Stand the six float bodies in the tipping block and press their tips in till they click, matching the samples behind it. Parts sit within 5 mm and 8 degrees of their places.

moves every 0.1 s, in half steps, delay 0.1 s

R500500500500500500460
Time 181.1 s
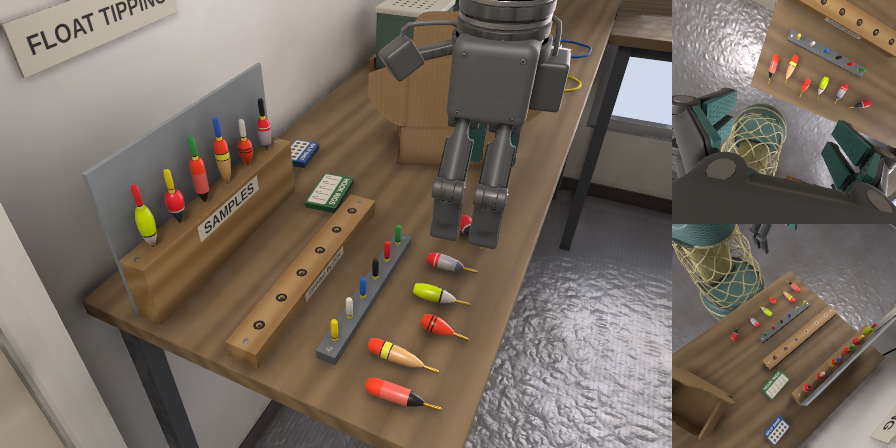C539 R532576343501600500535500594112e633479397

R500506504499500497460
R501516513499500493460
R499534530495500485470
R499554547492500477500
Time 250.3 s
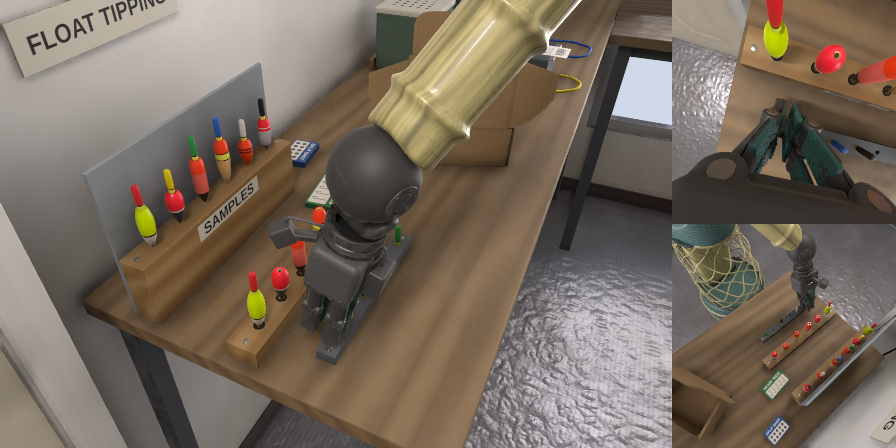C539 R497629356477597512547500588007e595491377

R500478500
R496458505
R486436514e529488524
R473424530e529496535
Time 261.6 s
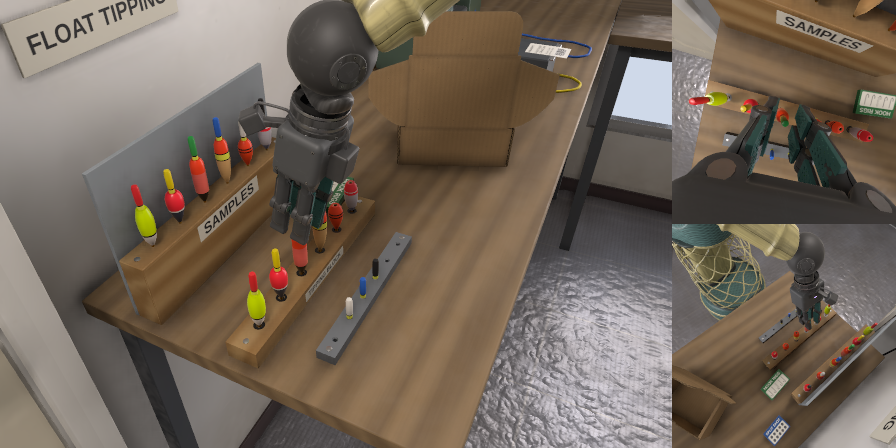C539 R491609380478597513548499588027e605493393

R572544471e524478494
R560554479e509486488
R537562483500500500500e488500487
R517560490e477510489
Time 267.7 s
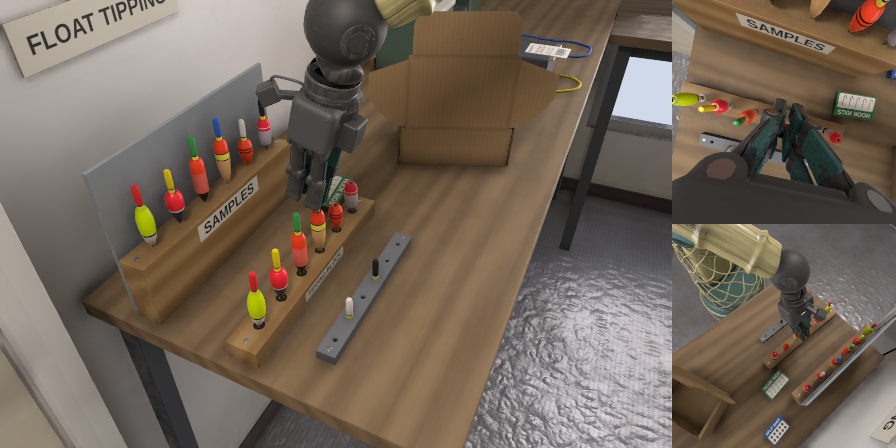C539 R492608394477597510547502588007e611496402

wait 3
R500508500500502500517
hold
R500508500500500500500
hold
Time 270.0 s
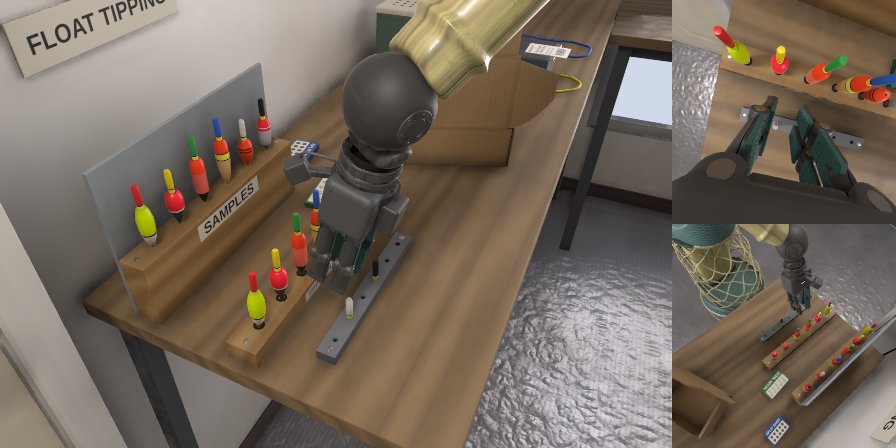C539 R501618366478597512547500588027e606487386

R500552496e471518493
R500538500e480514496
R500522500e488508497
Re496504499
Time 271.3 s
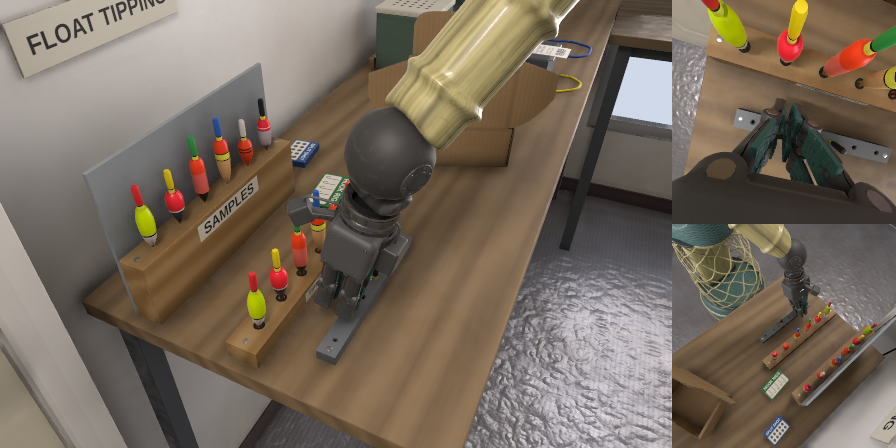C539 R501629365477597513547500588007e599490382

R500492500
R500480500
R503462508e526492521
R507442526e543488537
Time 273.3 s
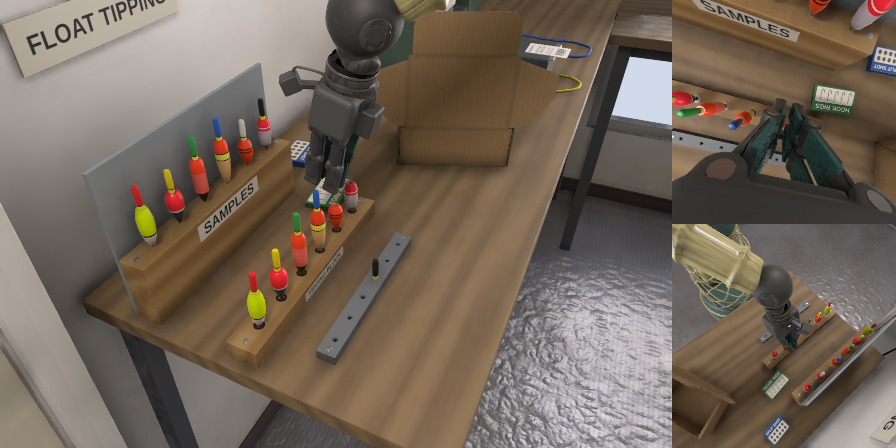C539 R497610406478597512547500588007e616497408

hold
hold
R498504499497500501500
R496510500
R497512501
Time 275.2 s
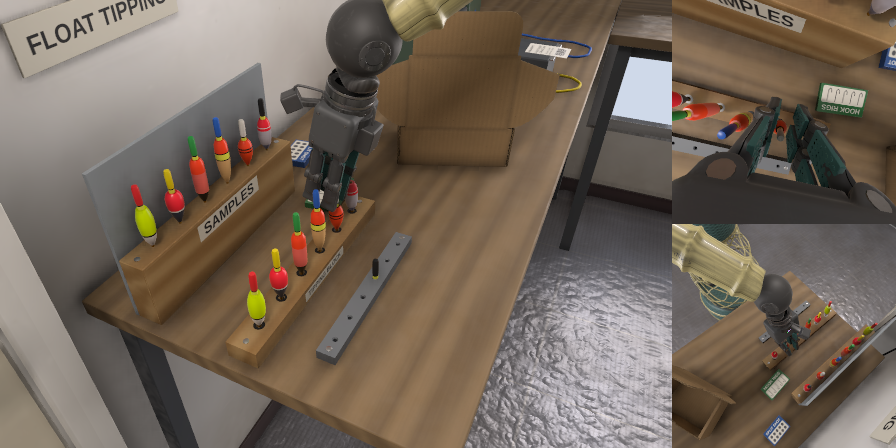C539 R497616406478597511547501588025e614500409

hold
hold
hold
hold
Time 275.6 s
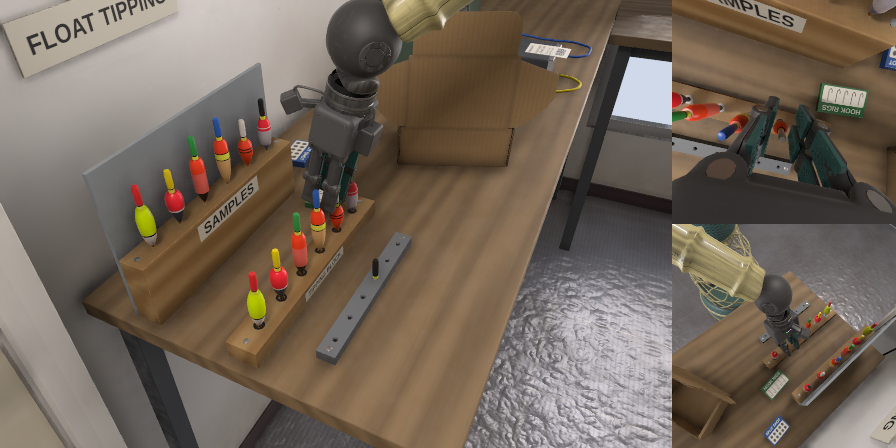C539 R497616406477597510547501588024e614499409

R509486495
R518474488502500501503
R535462471e535468493
R546462449
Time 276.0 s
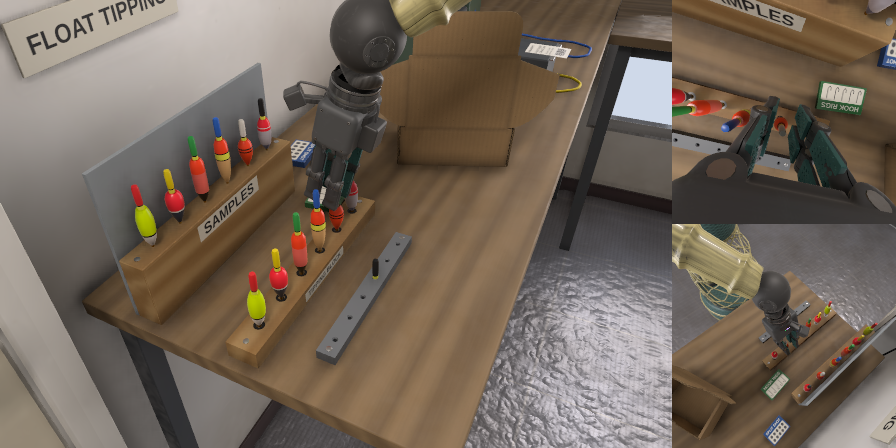C539 R499614405477597511547501588024e616497408

R545492432
R536530422
R524552428503500499500e473484459
R516556444e467494463
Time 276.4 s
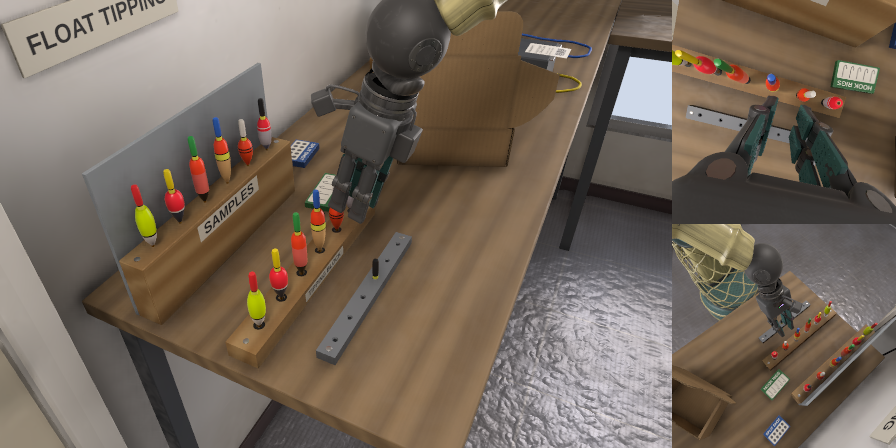C539 R508612391477597512547501588027e620489402

R510556463
R505556483
R502546494
R501530498
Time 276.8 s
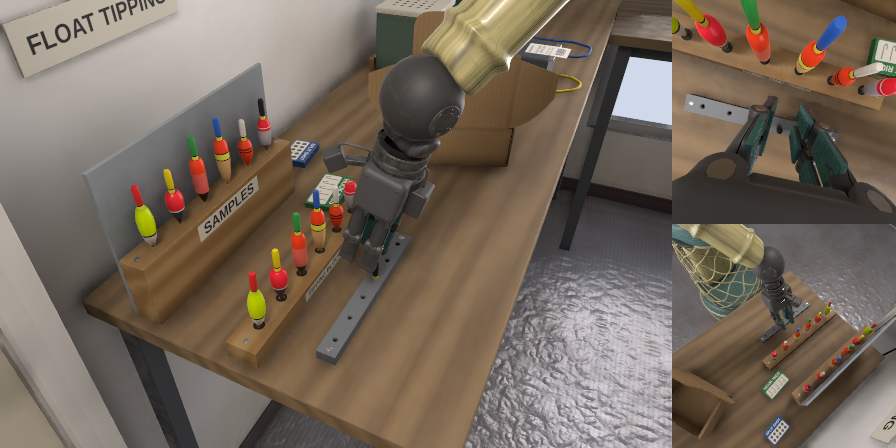C539 R511625383477596513547500588027e612489395

hold
R500502500
hold
hold
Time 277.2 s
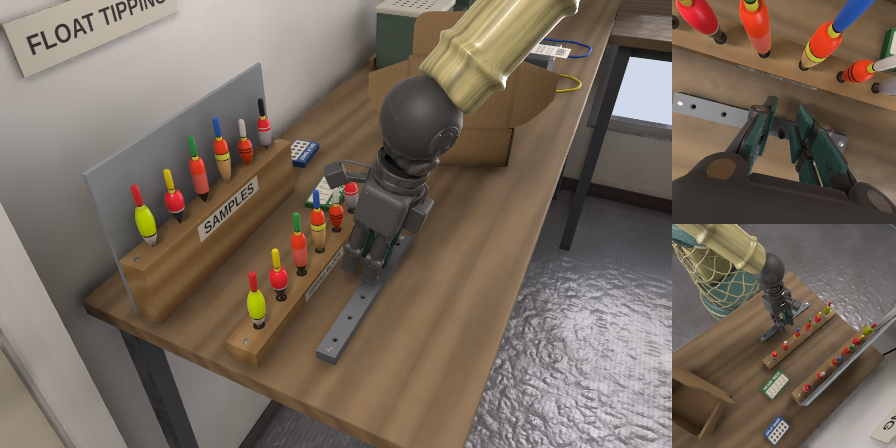C539 R511629382477597512547500588027e610490394

R500500500500500500472
hold
hold
hold
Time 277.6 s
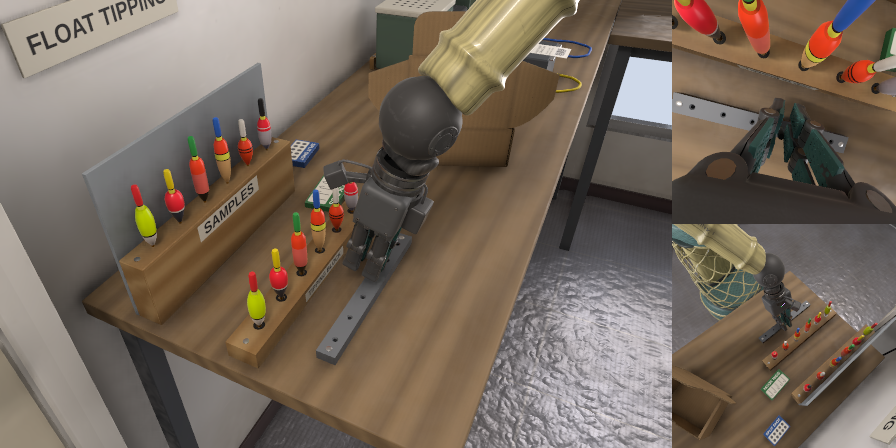C539 R511629383477597512547500588008e610490394

R501496498
R501484498
R501470503e521494513
R499450519e536494527
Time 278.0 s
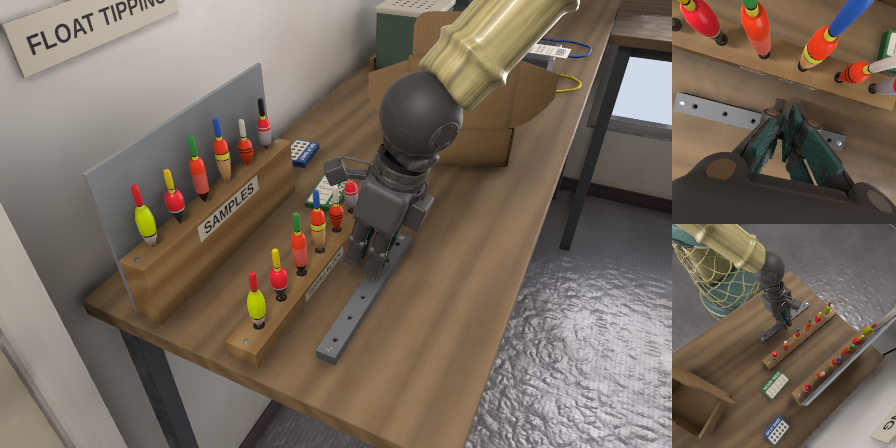C539 R511627382477597513547500588007e611490394

R496436542
R496436565
R496444580
R493450588e544518552
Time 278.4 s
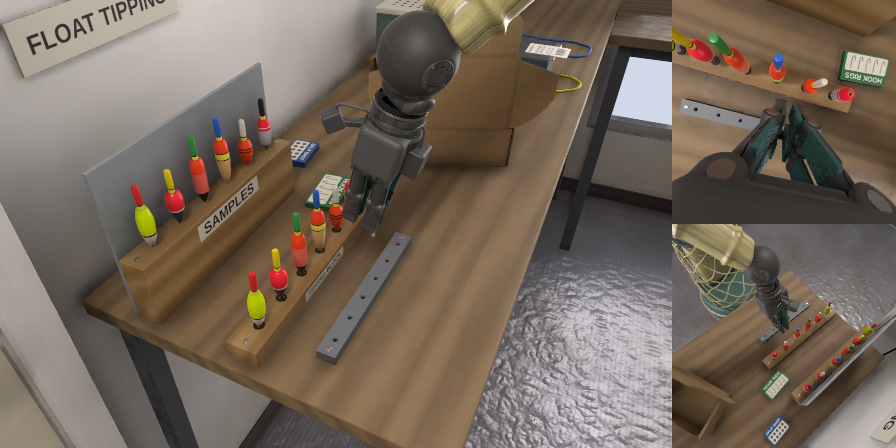C539 R510614393477597512547500588007e620489401

R490456591
R484470582
R478482566
R474498543
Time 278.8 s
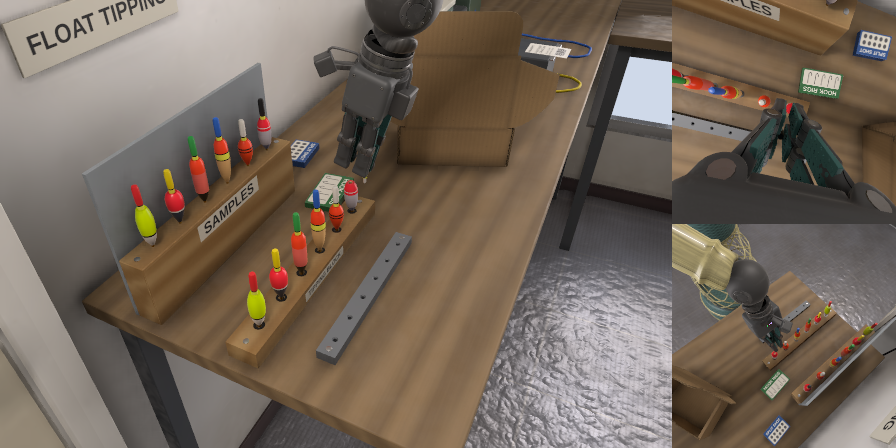C539 R508606410477597512547501588007e627493412

R476508523
R486512507
R496506499
R501504498
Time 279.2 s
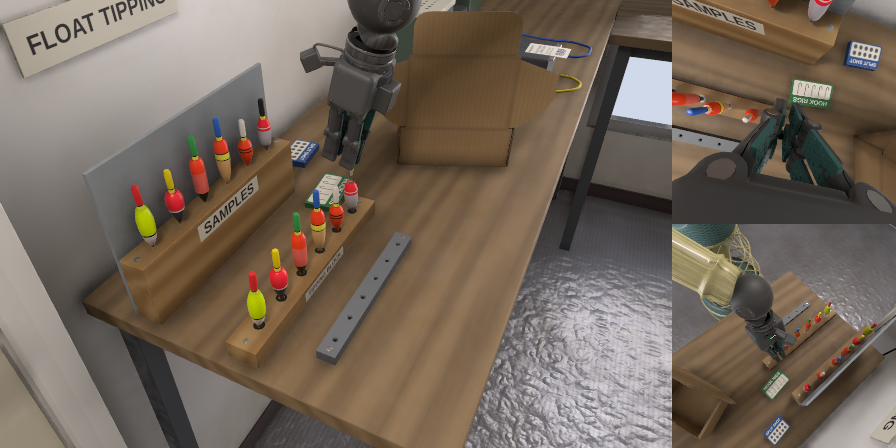C539 R503607417477597512547500588007e624497413

R501504498
hold
hold
hold
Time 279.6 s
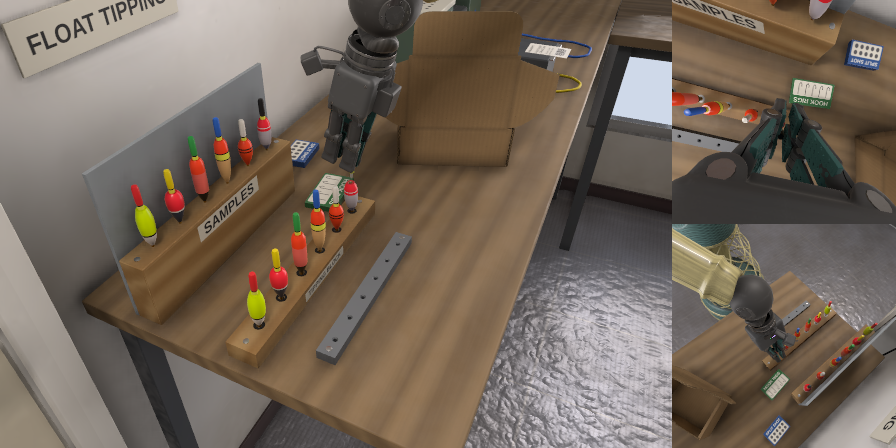C539 R503608417477597512547500588007e624497413

R498504499e499508508
R496510499e497510507
R496514499e494506504
R498512499e495504502
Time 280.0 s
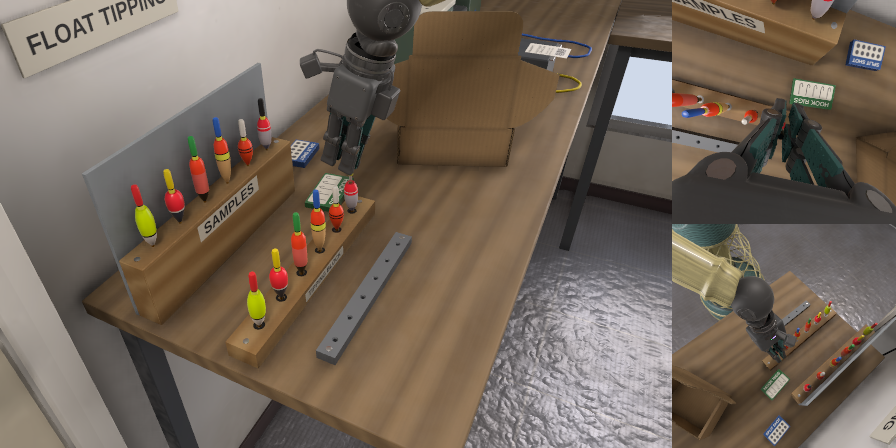C539 R503609417477597512547500588007e624498414

R502512501e497504501
R504516501e497504501
R502516501
R500514500
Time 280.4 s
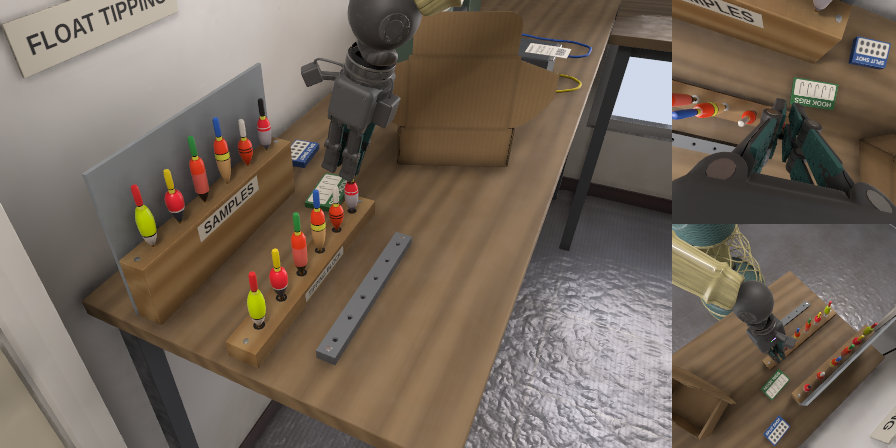C539 R503612417477596512547500588007e623499414

R500510500
hold
hold
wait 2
R500510500499500502517
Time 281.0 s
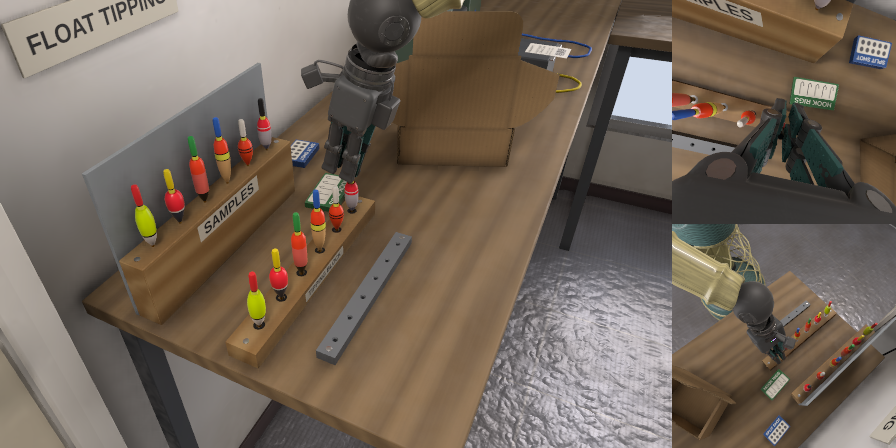C539 R503612417477596512547500588007e622499414

hold
R502510501500500500500
R500502500
hold
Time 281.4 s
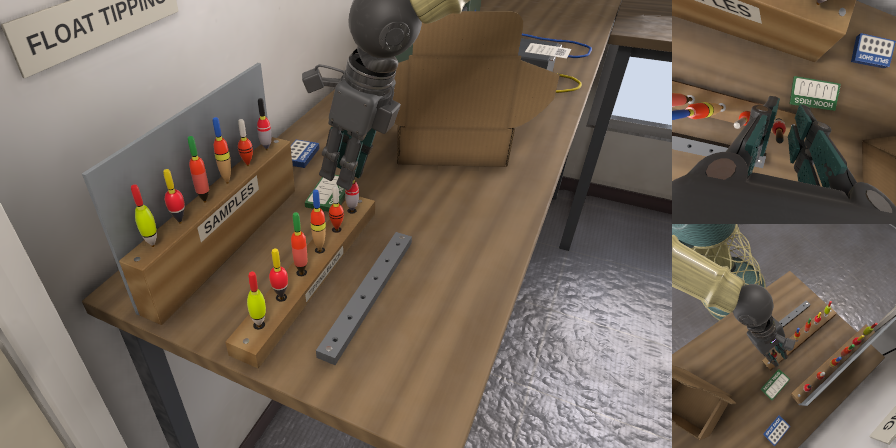C539 R503614417477596512547500588024e622499415

hold
hold
R501486498
R505466493500500500540
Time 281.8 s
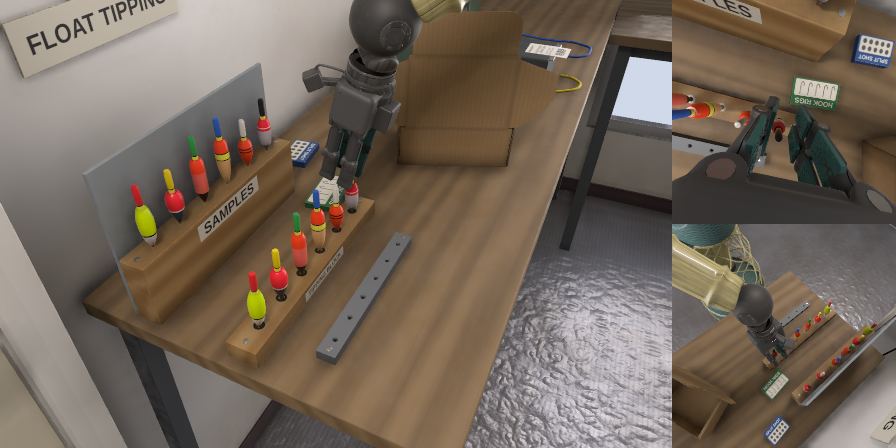C539 R503614417477596512547500588024e622499414

R513444477500500500540
R521434459500500500540
R524436434500500500540e532458474
R528448414500500500540e525458469
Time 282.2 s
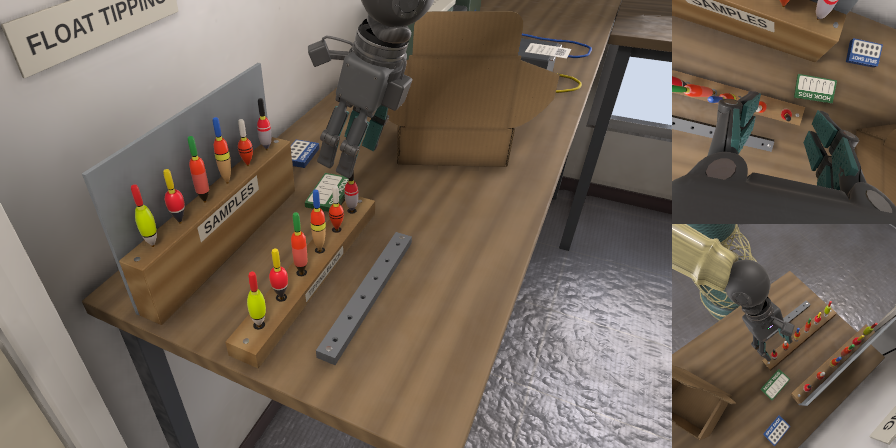C539 R507601411476596512547501588072e627493412

R529458406500500500532e520456461
R529462406e517458457
R524468417499500497500
R520474433
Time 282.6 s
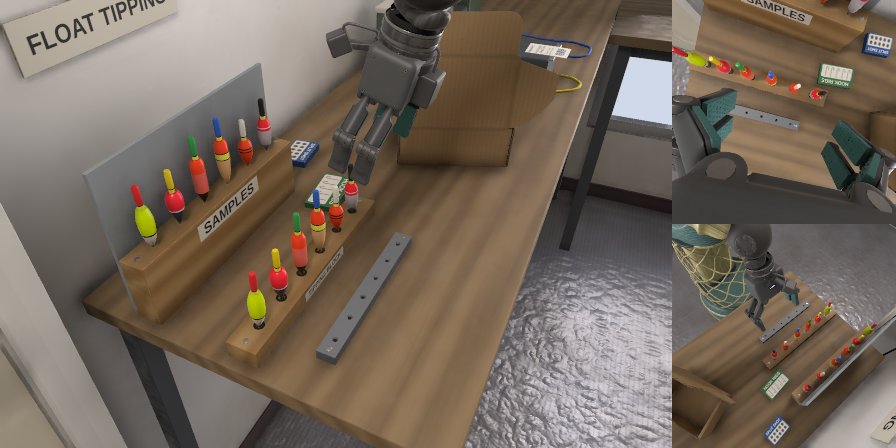C539 R513592391476596513547500588112e633483403

R514484454
R509490471
R503494486
hold
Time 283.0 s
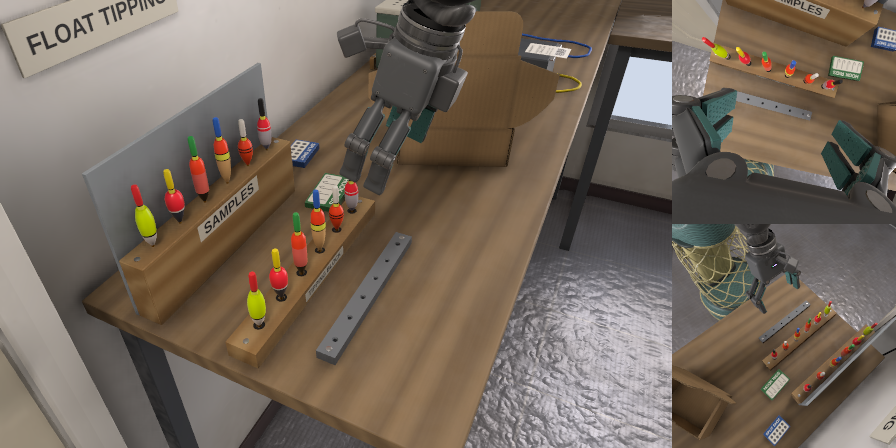C539 R516589382477596512547500588112e634479397

hold
hold
hold
hold
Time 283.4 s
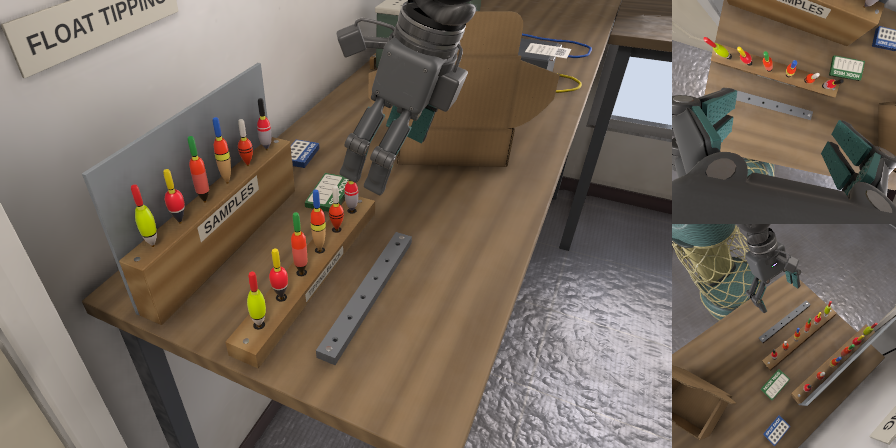C539 R516589382477597512547500588112e634478397

hold
hold
hold
hold
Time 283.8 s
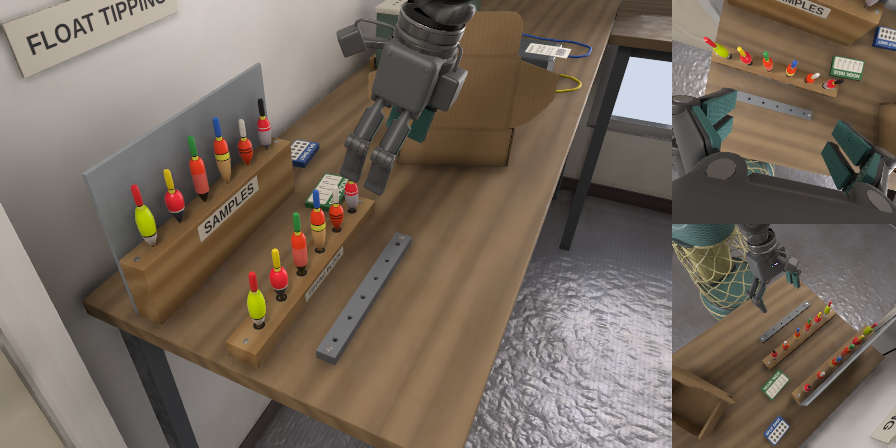C539 R516589382477597512547500588112e634479397

done
